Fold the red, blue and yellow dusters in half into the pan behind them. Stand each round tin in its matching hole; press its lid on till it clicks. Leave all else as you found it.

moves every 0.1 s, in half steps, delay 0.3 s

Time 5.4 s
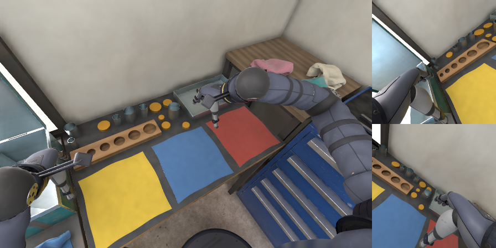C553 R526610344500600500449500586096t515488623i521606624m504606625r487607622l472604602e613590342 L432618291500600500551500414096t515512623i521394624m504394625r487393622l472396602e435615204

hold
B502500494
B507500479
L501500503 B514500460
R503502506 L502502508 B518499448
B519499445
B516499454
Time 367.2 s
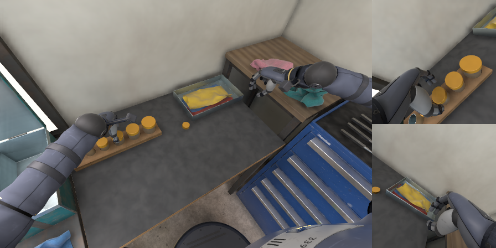C553 R579613378489598518451479584022t515528625i524566626m506565625r490540566l479539560e672577318 L446643343506600505532503405058t515490625i524417626m507417625r490460566l479461559e428588240

hold
L513494501499498502500t500495500i500505500m500505500
L538482502496494503500
L561478506496490503500e507494533
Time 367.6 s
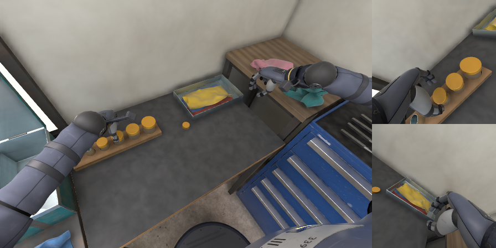C553 R579613378489598518451479584022t515528625i524566626m506565625r490540566l479539560e672577318 L446642343506600505532502405058t515490625i524417626m507417625r490460566l479461559e428588240

L574482511496488503500e513502546
L577488513495490504500t501492499i500504499m500504499r500500498l500499499e519508554
L571496516496492503500t500499500i500501500m500501500r500500501l500499500
L566500518498492504500t500494499i500503500m500503500r500500499l500500499
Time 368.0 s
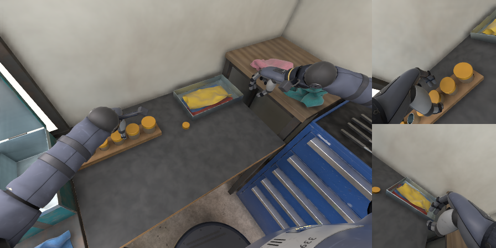C553 R580613378489598518451479584022t515528625i524566626m506565625r490540566l479539560e672577318 L457638345504600503538501408049t515486625i524422626m507422625r490460566l479461559e430588247

L565502520498492504500t500503500i500498500m500498500r500500501l500500501
L565500522499492502500m500499500
L564502524499492502500i500498500
L564502524499494502500
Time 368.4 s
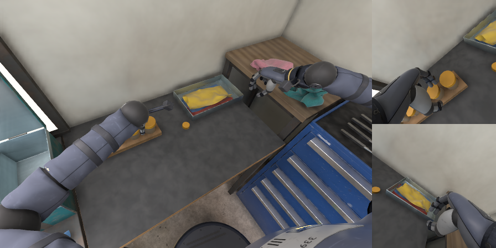C553 R579613378489598518451479584022t515528625i524566626m506565625r490540566l479539560e672577318 L472638348501600501544500410042t515481624i524424625m506424625r490460565l479461559e435591259

L563502526499494502500e542506557
L560502528499494502500e543502555
L561504531500494500500e546504553
L561508531500494500500
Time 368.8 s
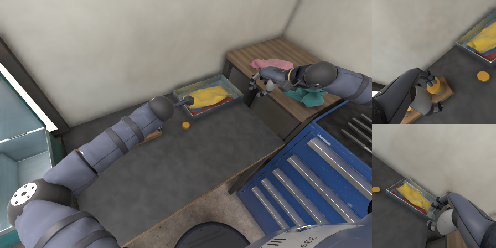C553 R579613378489598518451479584022t515528625i524566626m506565625r490540566l479539560e672578318 L486638354500600500549500413047t515484624i524422625m507423625r490460566l478461560e444593271

L561510534500494500500
L563516535500494500500
L561522534500494500500
L553528532502494501500
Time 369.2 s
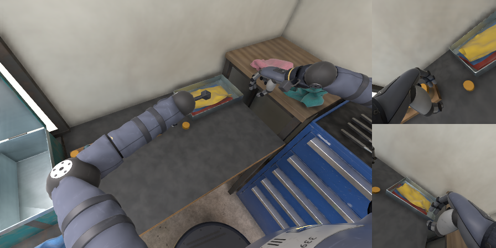C553 R579613378489598518451479584022t515528625i524566626m506565625r490540566l479539560e672577318 L499640361500600500553500415047t515484624i524422625m507423625r490460566l478461560e455595282

L543532526502494501500
L532542517
L523554513500496500500e532520508
L511560508e523520504
